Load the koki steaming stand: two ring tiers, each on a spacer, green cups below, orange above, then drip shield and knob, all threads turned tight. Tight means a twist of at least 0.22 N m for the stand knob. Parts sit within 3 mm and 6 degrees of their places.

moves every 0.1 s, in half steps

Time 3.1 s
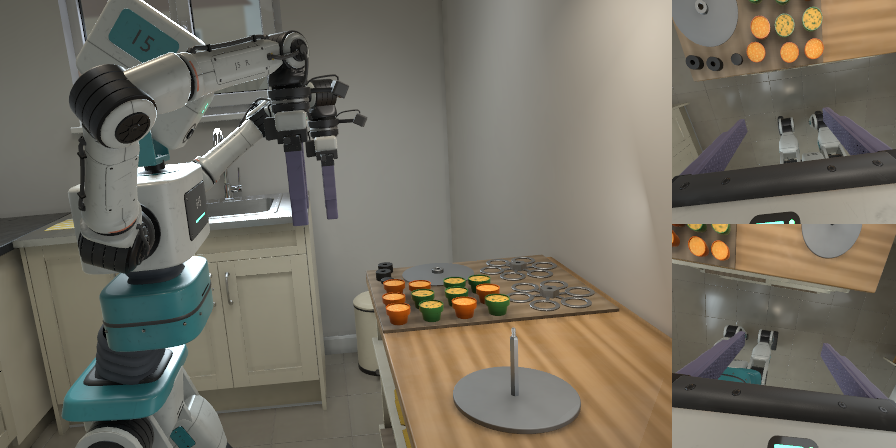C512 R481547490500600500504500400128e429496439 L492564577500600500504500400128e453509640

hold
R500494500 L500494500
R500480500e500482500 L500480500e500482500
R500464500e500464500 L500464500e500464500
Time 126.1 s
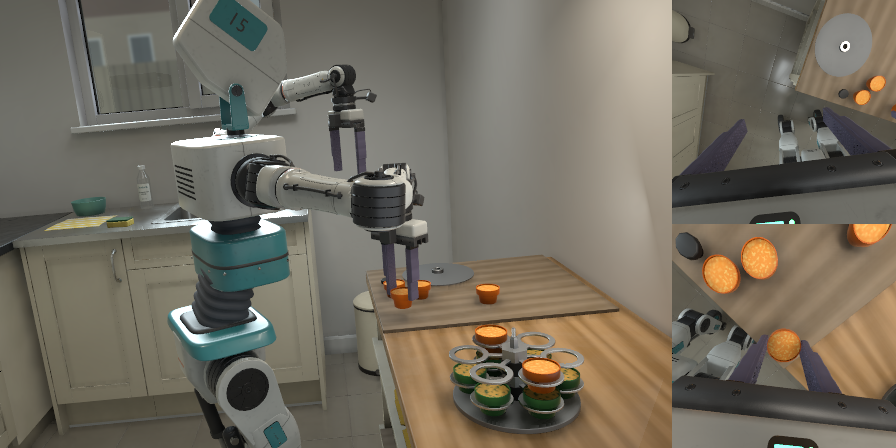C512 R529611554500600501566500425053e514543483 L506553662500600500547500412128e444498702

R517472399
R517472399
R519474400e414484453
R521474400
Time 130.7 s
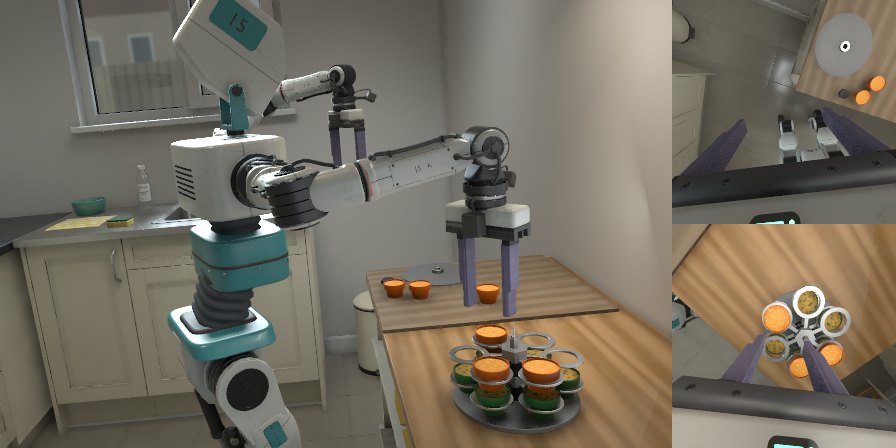C512 R557590477500600499566499425064e483535466 L506553662500600500547500412128e444498702

R524516600
R524518600
R525520598
R525522598
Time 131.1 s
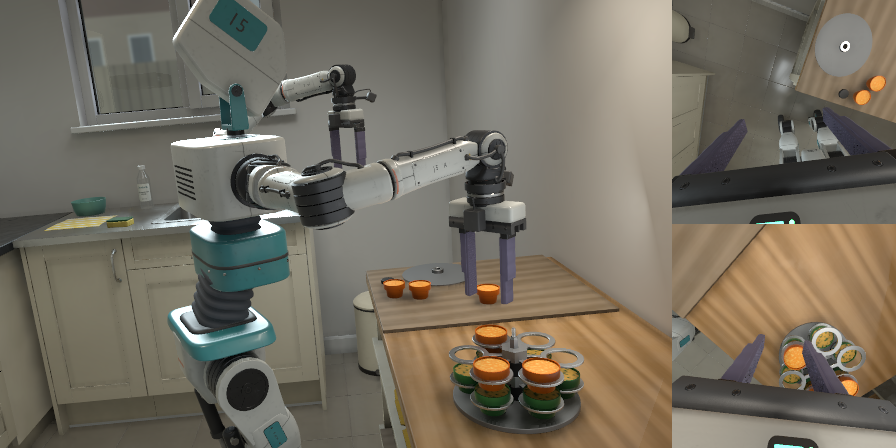C512 R562594498500600499566499425064e493537470 L506553662500600500547500412128e444498702

R525524598
R524522600
R525522598
R523522598
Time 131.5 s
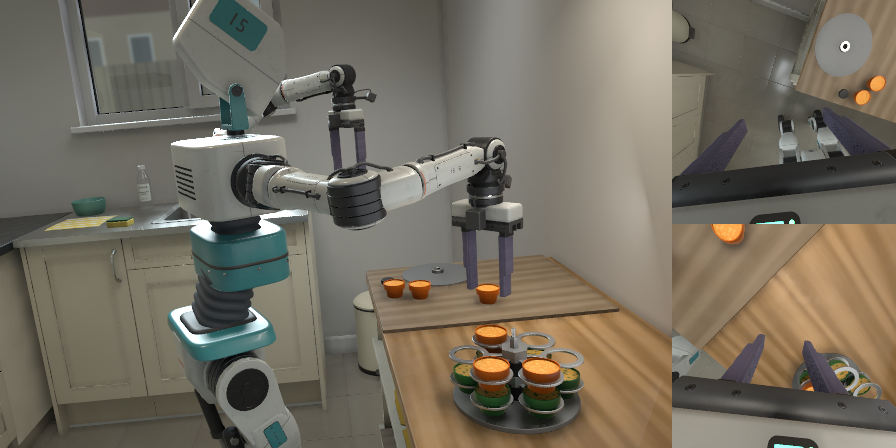C512 R568599520500600500566500425064e507540477 L506553662500600500547500412128e444498702

R523522598
R525522598
R525522598e560508559
R525522598e557508565
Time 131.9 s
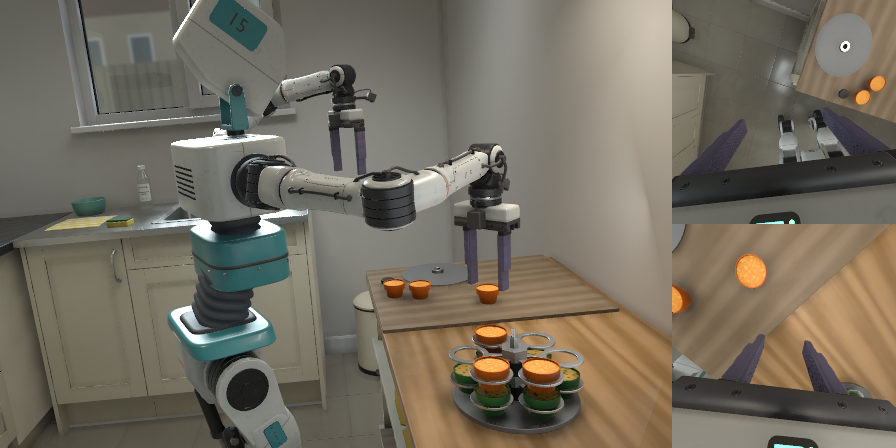C512 R573604541500600499566500425064e520543489 L506553662500600500547500412128e444498702

R525520598
R523524596
R522524593
R519526578
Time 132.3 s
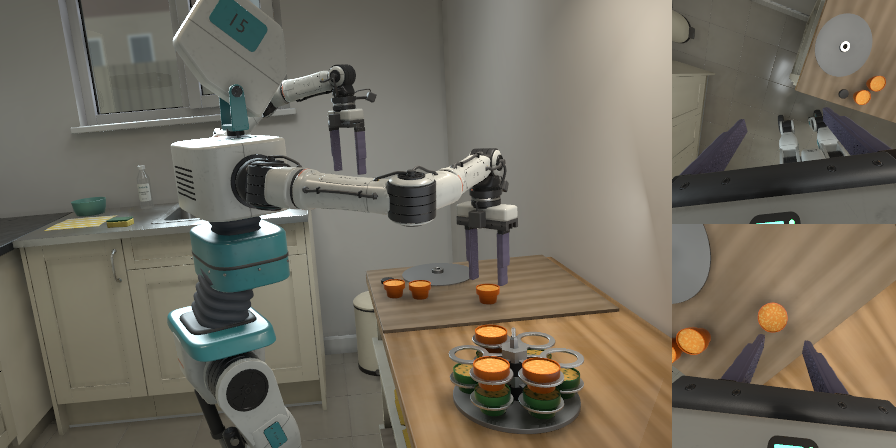C512 R578609562500600500566500425064e531547505 L506553662500600500547500412128e444498702

R512528554
R507522530
R504510511
hold
